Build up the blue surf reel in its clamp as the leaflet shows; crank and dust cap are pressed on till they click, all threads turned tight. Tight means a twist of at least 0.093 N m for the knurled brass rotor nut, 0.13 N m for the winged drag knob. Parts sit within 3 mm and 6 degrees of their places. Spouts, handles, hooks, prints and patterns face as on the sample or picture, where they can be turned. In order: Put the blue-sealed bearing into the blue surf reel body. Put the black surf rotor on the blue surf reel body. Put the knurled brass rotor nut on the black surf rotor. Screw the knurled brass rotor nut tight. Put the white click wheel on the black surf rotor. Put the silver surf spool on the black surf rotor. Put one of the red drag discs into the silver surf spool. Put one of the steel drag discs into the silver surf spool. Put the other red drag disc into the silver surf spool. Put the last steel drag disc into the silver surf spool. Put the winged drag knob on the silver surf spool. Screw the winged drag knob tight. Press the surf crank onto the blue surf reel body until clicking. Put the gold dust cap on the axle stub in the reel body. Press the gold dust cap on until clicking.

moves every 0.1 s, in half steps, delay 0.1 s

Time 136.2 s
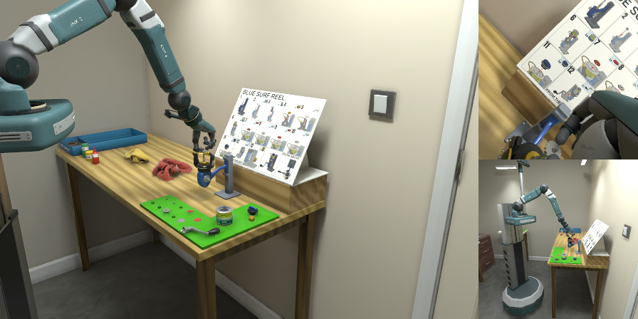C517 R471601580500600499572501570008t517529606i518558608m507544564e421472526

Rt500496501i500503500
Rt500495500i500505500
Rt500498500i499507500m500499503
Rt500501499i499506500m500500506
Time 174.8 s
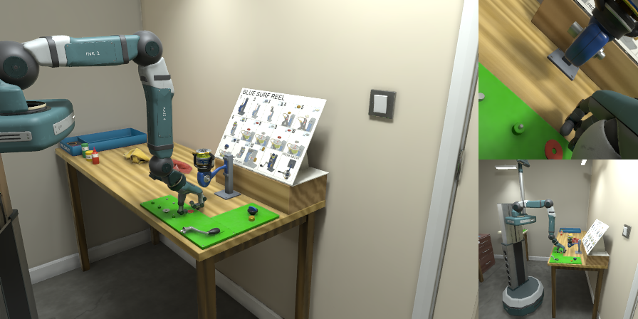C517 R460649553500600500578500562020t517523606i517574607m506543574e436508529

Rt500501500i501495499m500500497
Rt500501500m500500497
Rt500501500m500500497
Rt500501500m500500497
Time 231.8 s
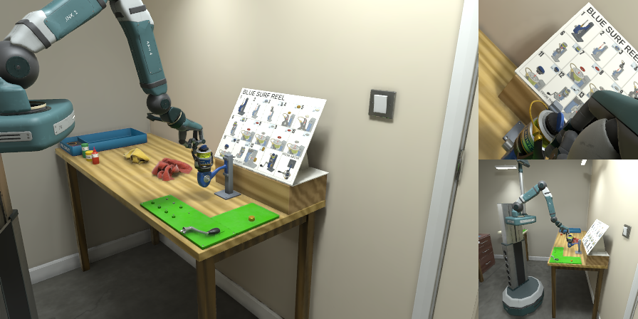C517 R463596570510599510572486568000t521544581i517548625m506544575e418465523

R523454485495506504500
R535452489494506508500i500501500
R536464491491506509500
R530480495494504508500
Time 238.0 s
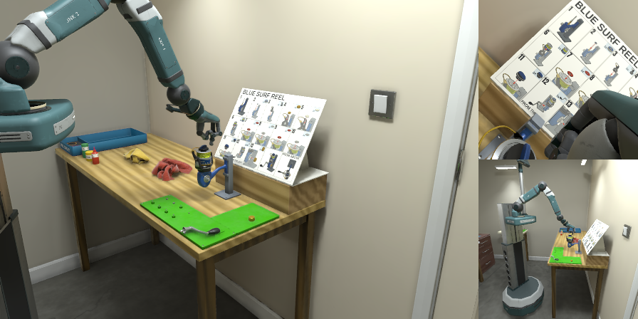C517 R477592579509599509574487567000t521544581i517548624m506544575e420467522

R500522500501500498500
R499516497
R499508493
R498502490i499503501
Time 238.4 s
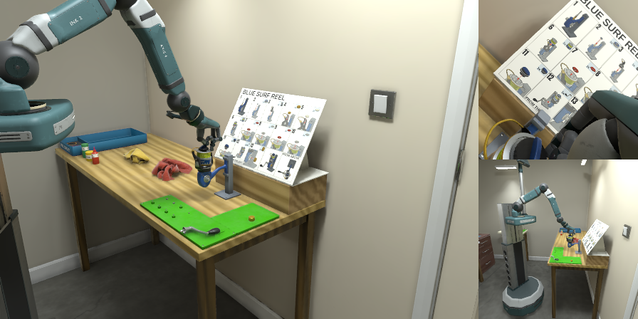C517 R477597579510599509573486567000t521544581i517548624m506544575e422471524

R498502490500502500500
R498500490
R499492493i500502501
R500484496
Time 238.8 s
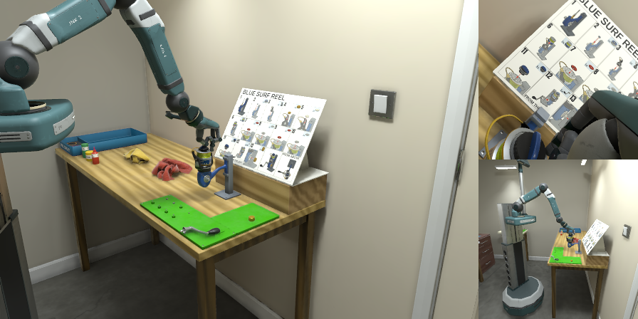C517 R477596577510599509574486566000t521544581i517551625m506544575e423470524

R500478500i501496499
R500476500i500496499
R500484500i500497499
hold
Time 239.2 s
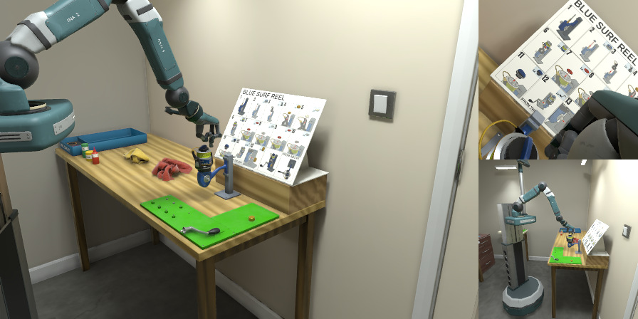C517 R477592577510599509574486566000t521544581i517548625m506544575e421467522

hold
hold
hold
R505492494500502500500
R509486482500504500500
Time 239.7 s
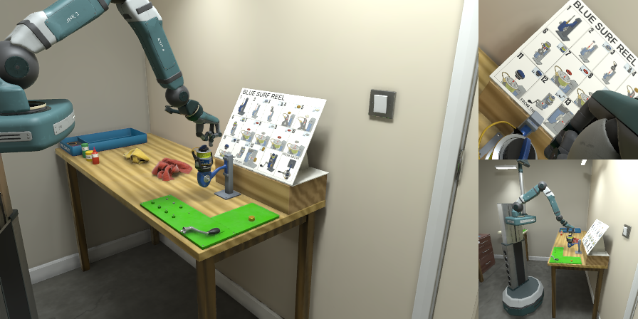C517 R477592577510599509574486566000t521544581i517547624m506544575e421467522

R509496460499506502500
R508512437499510502500
R502530420499512502500
R497544413498514504500
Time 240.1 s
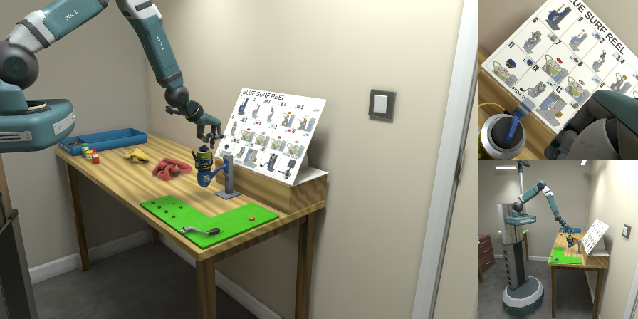C517 R479592569510599508577487562000t521544581i517547624m506544575e422465518

R495550408496514503500
R495550408496514503500
R495550408498516504500
R497550409498518504500
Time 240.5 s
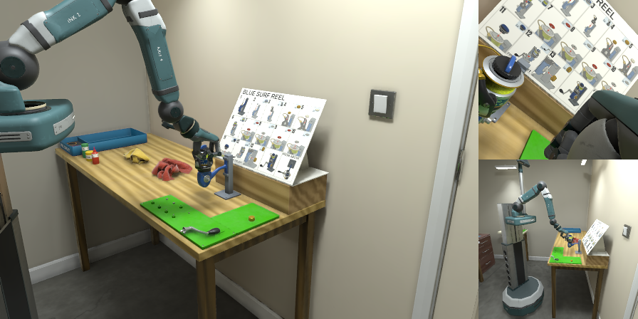C517 R477603548509599505584490553000t521544581i517547624m506544575e428468514

R495550408498518504500
R495550408496518503500
R496550406496518503500
R495550408498518504500
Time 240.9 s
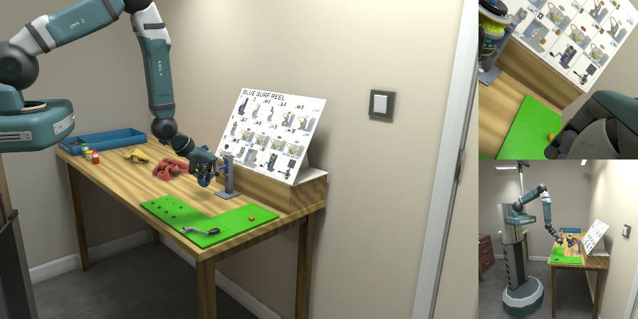C517 R476613529507600503591493542000t521544581i517547624m506544575e436475508

R496546415499518502500
R498540425499518502500
R498530443499512502500
R498518463499508502500
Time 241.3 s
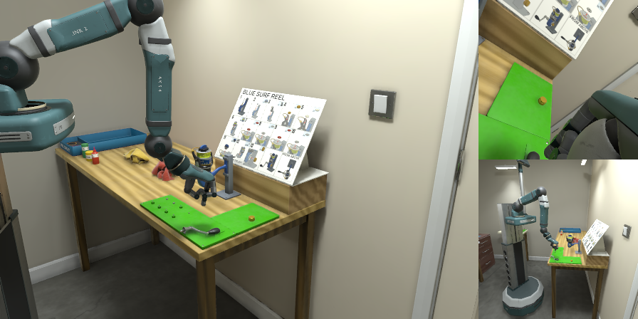C517 R475623513505600502595495529000t521544581i517547624m506544575e444483500

R500508482
hold
hold
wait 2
R490508497501500498500
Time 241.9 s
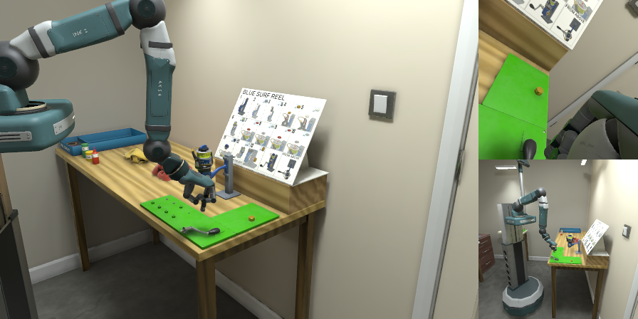C517 R475624510505600501596495527000t521544581i517547624m506544575e445485497

R484514496500498496500
R486510497
hold
hold
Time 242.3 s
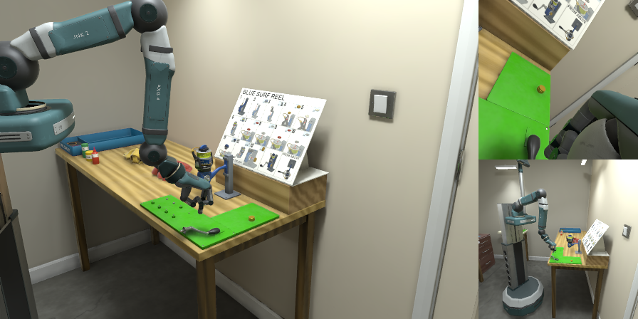C517 R473626509507600501596493528000t521544581i517547624m506544575e446487498

hold
hold
hold
R499500502
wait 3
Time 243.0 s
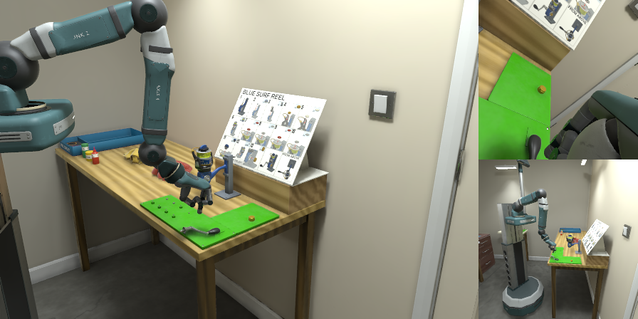C517 R472626509506600502596493528000t521544581i517547624m506544575e446487498

R492508498
R479518496
R462532494501500498500
R452544493501498498500
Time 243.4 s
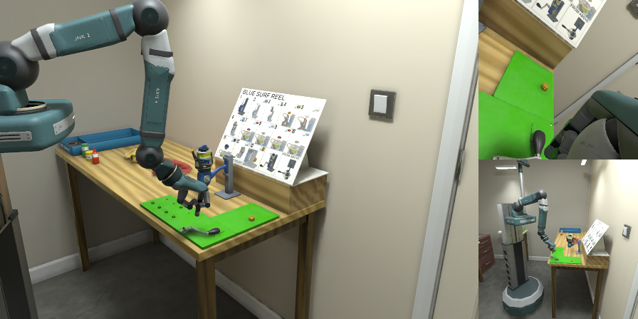C517 R469629509507600502596493528000t521544581i517547624m506544575e447489498

R450552493501498498500
R458552494
R474548498501498498500
R489542504
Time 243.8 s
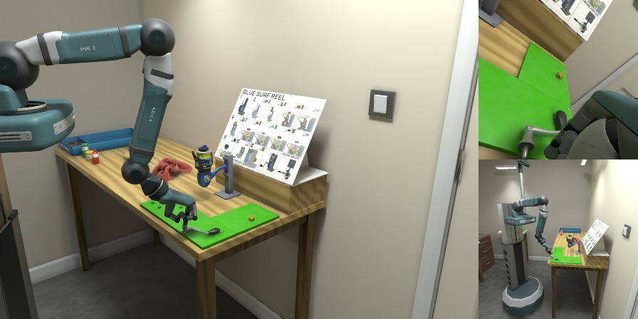C517 R460639508508600502595492529000t521544581i517547624m506544575e450502500

R495526518500494500500
R499510533500490500500
R500500540500490500500
R500500540500490500500
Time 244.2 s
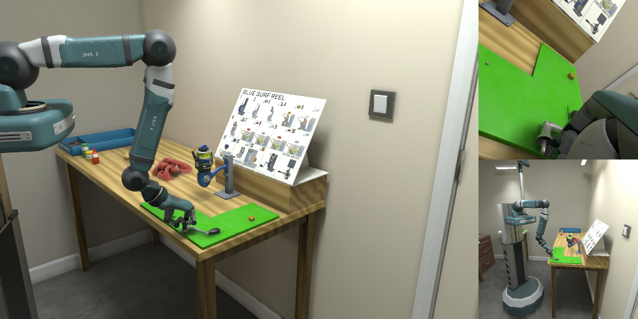C517 R459644512508600503594491534000t521544581i517547624m506544575e449508504

R502500539500490500500
R506500541500490500500
R509498540500490500500
R510498541500492500500
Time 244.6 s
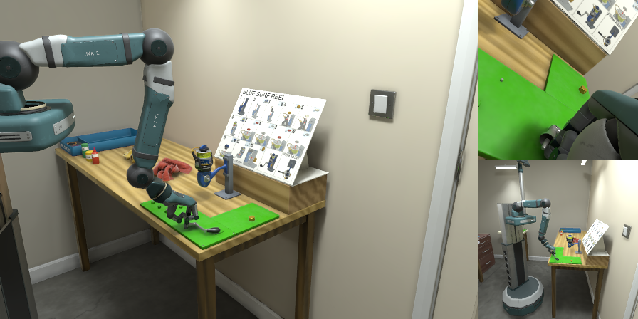C517 R460644521508600503591492541000t521544581i517547624m506544575e447507510

R512500538500492500500
R517500538500494500500
R519500534500494500500
R521498533
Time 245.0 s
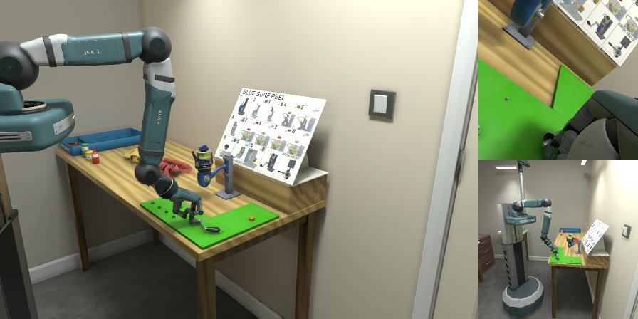C517 R463644529507600504589492546000t521544581i517547624m506544575e445506514

R521498529500496500500
R520496523
R508480511
R503462495500502500500
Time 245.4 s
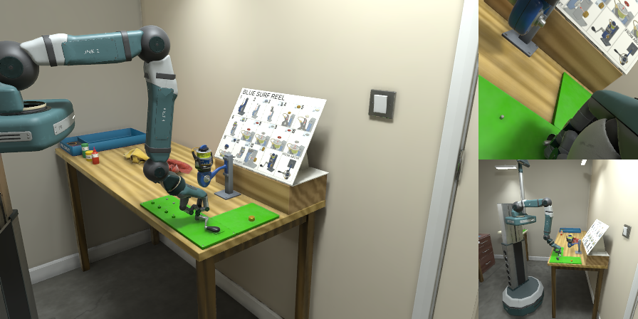C517 R467644534507600504587492548000t521544581i517547624m506544575e443505516

R519448476500508500500
R541444463499514502500
R555448454498516504500
R558458453498516504500
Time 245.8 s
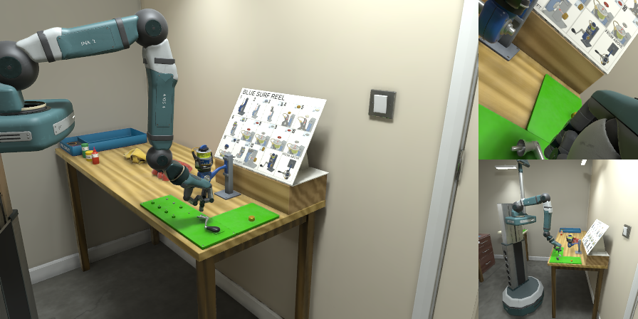C517 R473632529507600503590493542000t521544581i517547624m506544575e444495512

R546470463498512504500
R530480477499508502500
R514490487
hold
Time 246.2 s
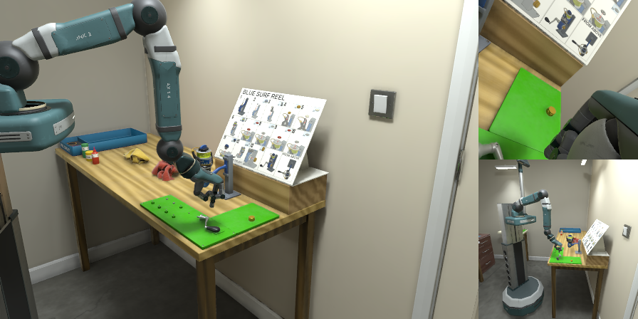C517 R481627522505600502594495535000t521544581i517547624m506544575e444488504

hold
hold
R504514500
R512528499499500497500
R518548500500500496500
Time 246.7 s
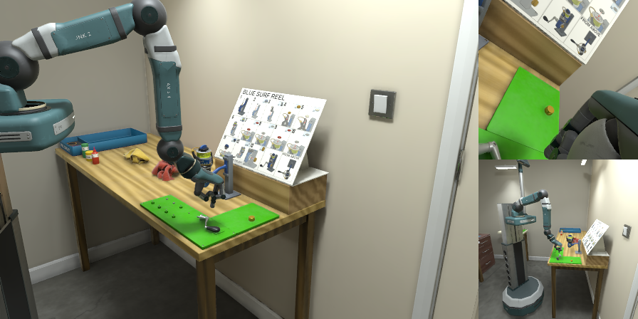C517 R482628522505600502594495535000t521544581i517547624m506544575e445489504

R521560499502502496500
R516560499502502496500
R506552496
R493534487501502498500
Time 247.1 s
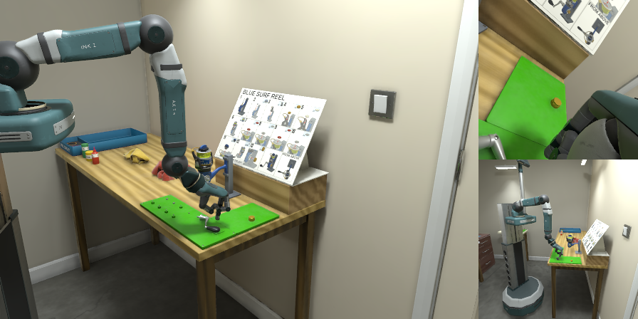C517 R485639522507600503594492534000t521544581i517547624m506544575e448501504

R485518477500504500500
R477506470500504500500
R471502469500504500500
R470500471500504500500
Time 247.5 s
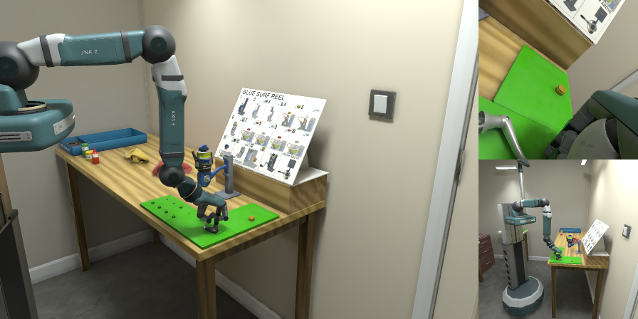C517 R483644518508600502594492532000t521544581i517547624m506544575e449506503

R469500473500504500500
R465500476
R463500479500502500500
R465500485
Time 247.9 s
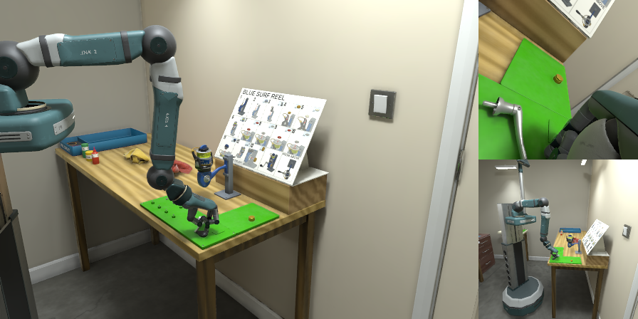C517 R476644512508600502595491529000t521544581i517547624m506544575e450506500

R471496490
R488480496
R503458504
R511438514498498504500
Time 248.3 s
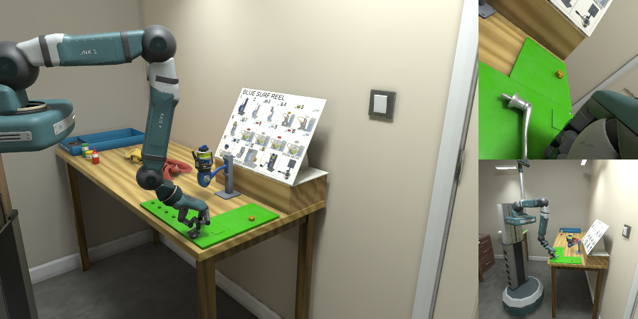C517 R470642510508600502595491529000t521544581i517547624m506544575e450505500

R511428522497496505500
R510440521498496504500
R507462517498496504500
R504484509
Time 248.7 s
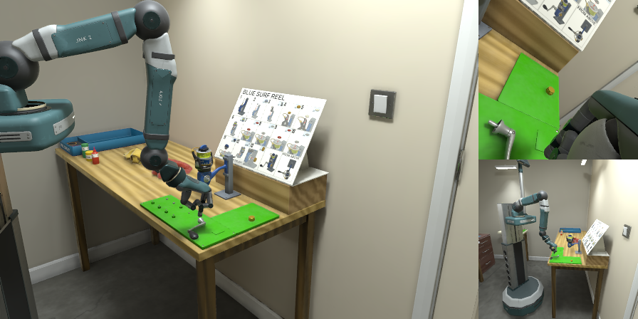C517 R472629513506600502595494531000t521544581i517547624m506544575e446490501

R503494504
hold
hold
hold
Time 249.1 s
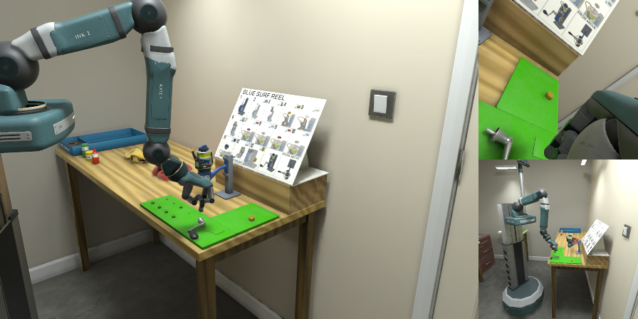C517 R473627514505600501595495532000t521544581i517547624m506544575e445487501

Rt500501507i499510503
Rt498493527i497529505
Rt496470542i497541503
Rt494447535i499547498
Rt496453518i500535495
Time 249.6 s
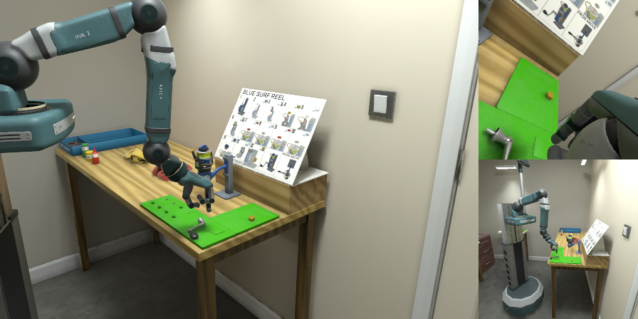C517 R473627514505600501595495532016t519530615i515578629m506544575e445487501

Rt498470501
Rt499488497
hold
Rt500497499
